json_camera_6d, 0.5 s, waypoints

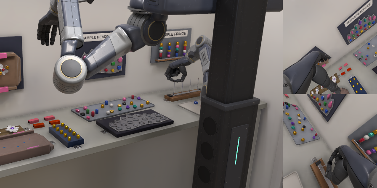R 160 -56 1900, -11 94 32, -91 -22 35, 5, tips 18 32 106, 18 60 108, 6 44 65, -10 42 58, -22 41 53. L -300 -173 1392, -5 95 31, 57 28 -77, 96, tips 15 12 123, 21 -106 124, 4 -106 125, -13 -107 122, -28 -104 102. Base. Camera 1434, 6 -95 -31
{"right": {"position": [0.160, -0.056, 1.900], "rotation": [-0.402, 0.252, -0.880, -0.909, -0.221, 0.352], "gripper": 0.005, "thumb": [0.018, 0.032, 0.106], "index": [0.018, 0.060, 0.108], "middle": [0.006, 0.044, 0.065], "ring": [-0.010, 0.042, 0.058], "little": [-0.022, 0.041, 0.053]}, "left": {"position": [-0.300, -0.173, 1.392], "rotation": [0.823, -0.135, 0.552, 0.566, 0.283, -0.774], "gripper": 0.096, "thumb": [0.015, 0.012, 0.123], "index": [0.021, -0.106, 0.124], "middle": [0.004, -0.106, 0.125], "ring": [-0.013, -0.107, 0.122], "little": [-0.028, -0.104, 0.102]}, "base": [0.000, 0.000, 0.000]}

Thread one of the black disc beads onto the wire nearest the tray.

{"right": {"position": [0.157, -0.006, 1.916], "rotation": [-0.402, 0.254, -0.880, -0.909, -0.221, 0.352], "gripper": 0.000, "thumb": [0.018, 0.035, 0.105], "index": [0.019, 0.056, 0.106], "middle": [0.006, 0.045, 0.065], "ring": [-0.010, 0.043, 0.057], "little": [-0.022, 0.041, 0.053]}, "left": {"position": [-0.300, -0.173, 1.392], "rotation": [0.823, -0.134, 0.552, 0.566, 0.284, -0.774], "gripper": 0.096, "thumb": [0.015, 0.012, 0.123], "index": [0.021, -0.106, 0.124], "middle": [0.004, -0.106, 0.125], "ring": [-0.013, -0.107, 0.122], "little": [-0.028, -0.104, 0.102]}, "base": [0.000, 0.000, 0.000]}
